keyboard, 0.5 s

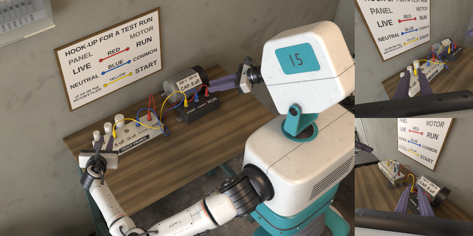R 111 1364 1412, -86 48 19, 22 0 98, 24. L -285 1379 1155, 5 38 93, 100 0 -5, 24. Camera 1545, -1 74 67, 100 2 0

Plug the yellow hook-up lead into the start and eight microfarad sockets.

R> d7 r11 s1 L> r10 s7
